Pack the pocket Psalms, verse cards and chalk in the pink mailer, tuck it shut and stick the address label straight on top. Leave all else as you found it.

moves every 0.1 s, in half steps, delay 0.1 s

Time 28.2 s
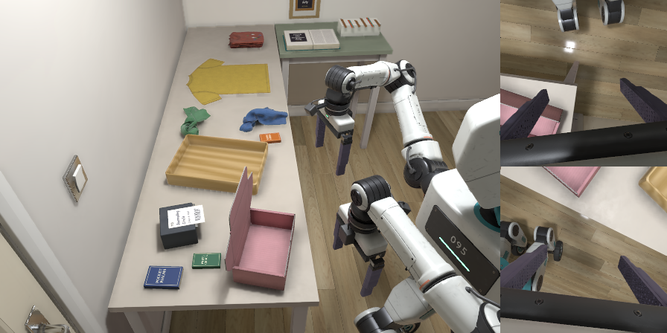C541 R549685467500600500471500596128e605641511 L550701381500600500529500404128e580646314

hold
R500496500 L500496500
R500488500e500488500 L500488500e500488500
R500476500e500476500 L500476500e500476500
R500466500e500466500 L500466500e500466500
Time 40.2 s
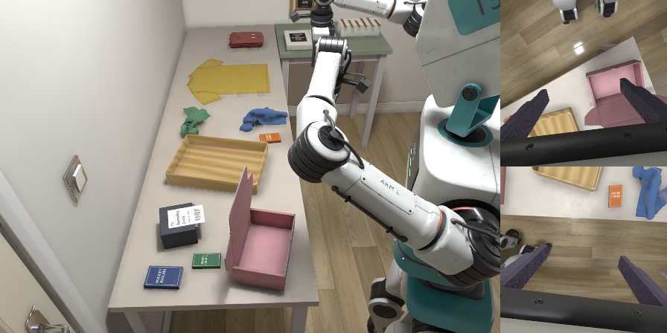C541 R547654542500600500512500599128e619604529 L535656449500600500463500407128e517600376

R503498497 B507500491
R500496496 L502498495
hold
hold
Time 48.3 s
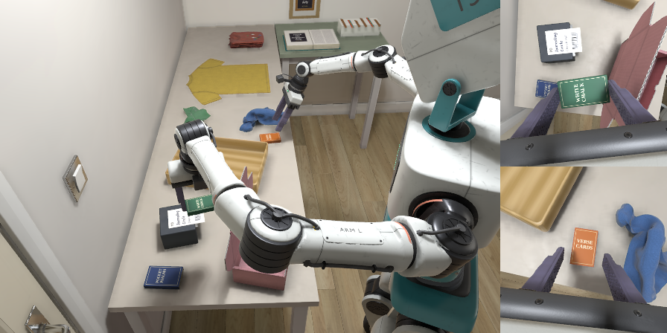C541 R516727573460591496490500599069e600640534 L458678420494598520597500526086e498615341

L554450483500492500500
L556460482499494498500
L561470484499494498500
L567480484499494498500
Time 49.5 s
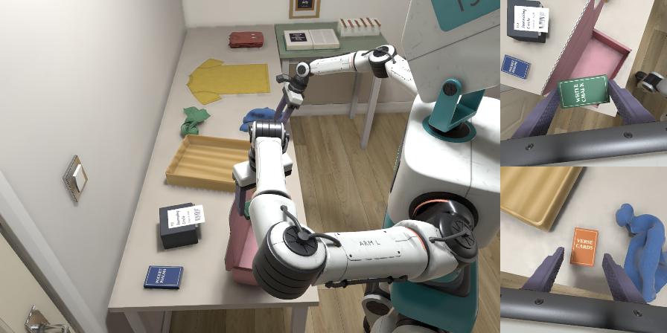C541 R516727573460591496490500600069e600640534 L495681415491598519590500543086e502611328

L511600530500490500500
L505600531500490500500e481530546
L500598530502492499500
L498590529503492501500
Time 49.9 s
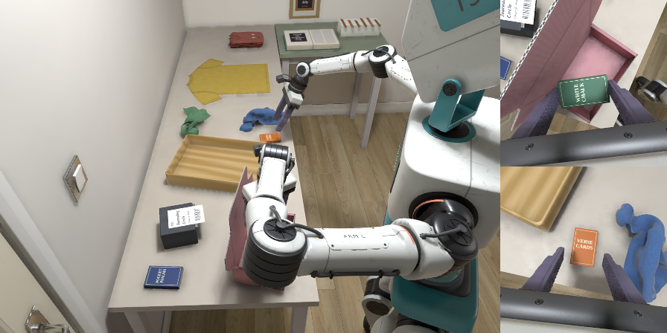C541 R516727573460591496490500599069e600640534 L497701421490598518587500549086e498617336

L500572524501494502500
L501550517500496500500
L500524509
hold
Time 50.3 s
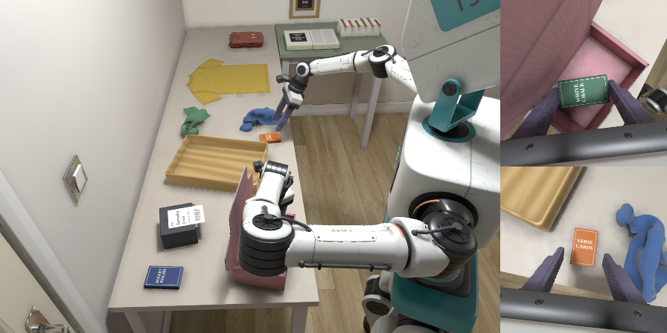C541 R516727573460591496490500599069e600640534 L497717426489598517585500553086e495625345

hold
hold
hold
hold
L498522501
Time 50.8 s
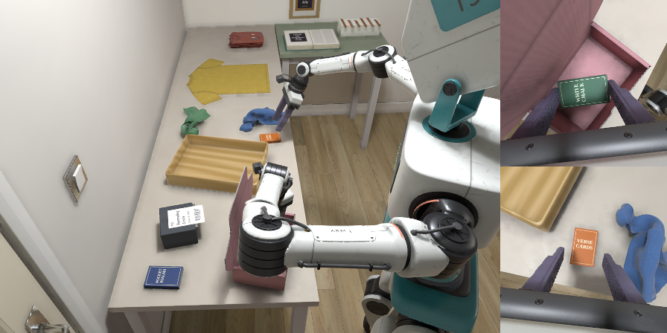C541 R516727573460591496490500599069e600640534 L497718426489598518585500553086e495625345

L496546502
L498562501e496528517
L498566501501500502500
L500564500
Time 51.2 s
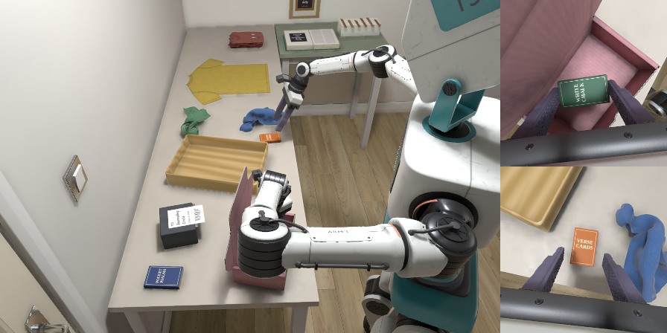C541 R516727573460591496490500600069e600640534 L496727427489598517585500553086e495629347

L500558500
L499544498
L501528497
L500520500
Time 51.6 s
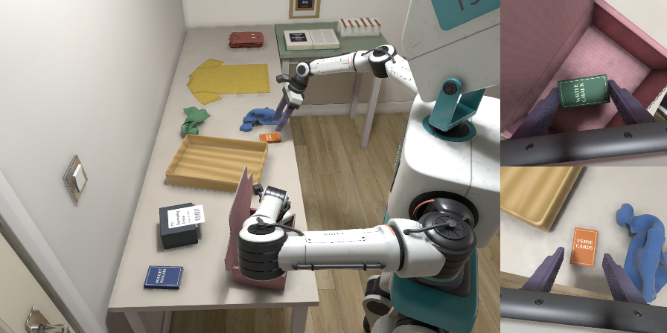C541 R516727573460591496490500600069e600640534 L496739427489598518585500553086e495637350

L500518500500500500511
L500510500
hold
L500500500
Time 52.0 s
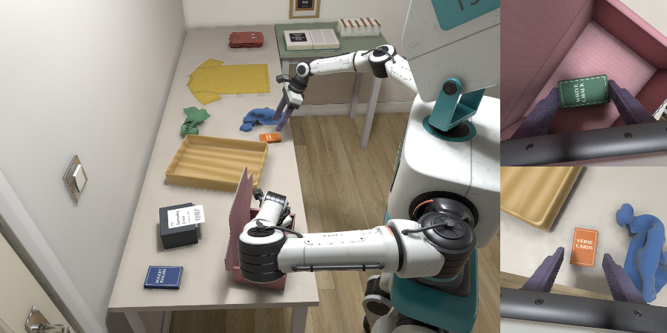C541 R516727573460591496490500599069e600640534 L496743427489598518585500553086e495639350

hold
hold
hold
hold
R491520500 L500478500
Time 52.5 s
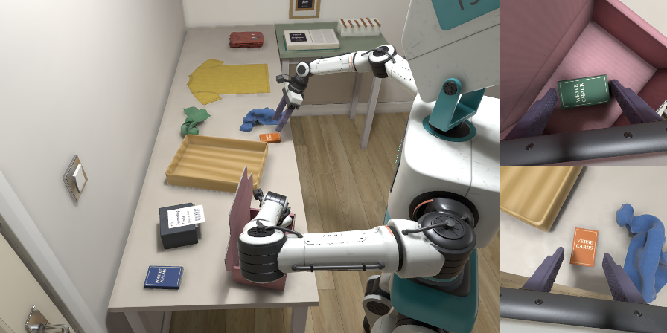C541 R516727573460591496490500599069e600640534 L496743427489598518585500553097e495639350

R485538500 L500452500
R480546500 L500430500e500452491
R481544502 L500422496500498500496
R483538501 L497424477500494500500
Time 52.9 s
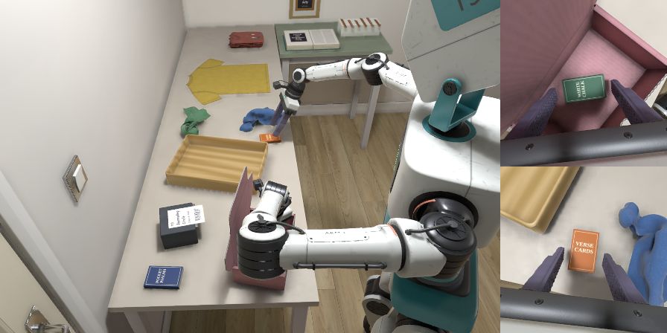C541 R512735573460591495490500599069e594645532 L496731427488598518585500553097e495633348

R487530499500502500496 L493434455500490500500
R488526497 L490460428503484501500
R488526499 L487486405503478503496
L483498396503474503500
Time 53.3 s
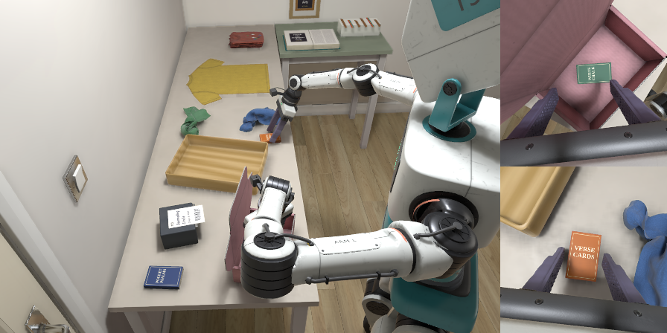C541 R510742573460591495491501600065e587652527 L495720414486597518579500561088e496625336

R498504501502500499496 L478498400503474503496e537500399
L475496413503478503500e539500415
R501500502500500500496 L472498427502480504500
L467500436502480504500
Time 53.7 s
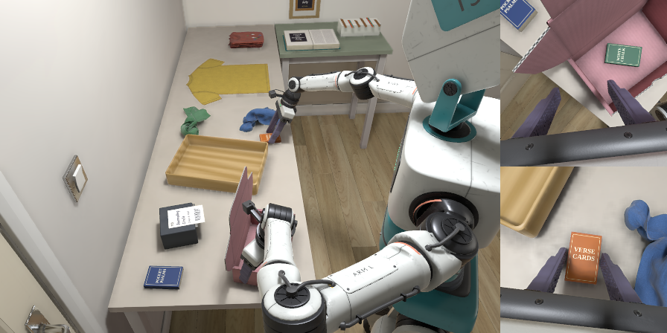C541 R509743573460592496490500600057e585654526 L489719394480596519567500575084e504626313

R499502498500500500496 L462498438502480504500
L452496440502480504500
R500500500500500500496 L445498443502478504500
L442498453502478504500
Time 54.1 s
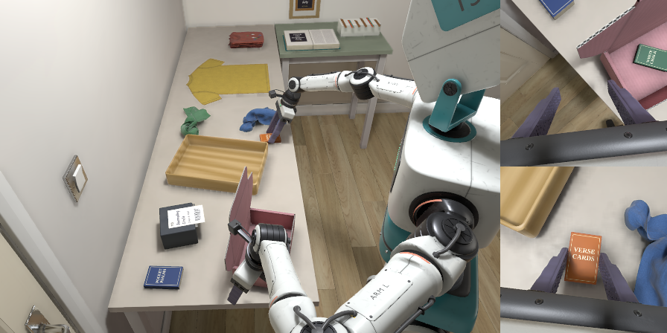C541 R509743573460591496491500600055e585654526 L480718380474595517554500584084e513629301

L443500464502480504500
L439500474500482504500
L434502485500480504500
L431506502502480504500
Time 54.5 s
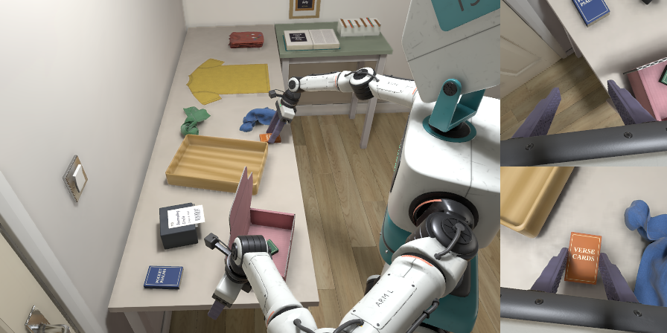C541 R509743573460591496491500600055e585654526 L467718373469594513540500591084e515630297

L430506515502482505500
L434506524501484506500
L441508530500486504500
L443510540502486504500
